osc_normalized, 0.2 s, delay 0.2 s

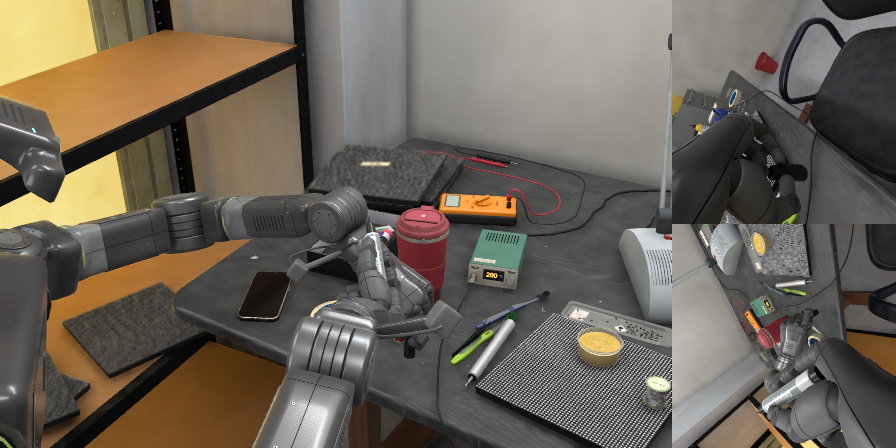R 518 -25 1100, 21 92 34, 42 23 -88, 8, tips 15 31 124, 25 54 126, 6 54 125, -10 43 56, -22 42 51. L 621 140 842, 31 4 -95, -33 94 -7, 5, tips 18 -32 106, 18 -61 108, 6 -45 63, -10 -43 56, -22 -42 51. Camera 304 -763 1546, 20 86 -46, 97 -25 -4

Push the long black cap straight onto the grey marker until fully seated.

[0.013, -0.026, -0.003, -0.001, 0.000, -0.016, 1.00, 0.000, 0.000, 0.000, 0.000, 0.000, 0.000, 0.000, 0.000, 0.000, 0.000, 0.000, 0.000, 0.000, 0.000, 0.000, -0.081, -0.028, 0.224, -0.190, 0.092, 0.056, 1.00, 0.000, 0.000, 0.000, 0.000, 0.000, 0.000, 0.000, 0.000, 0.000, 0.000, 0.000, 0.000, 0.000, 0.000, 0.000]
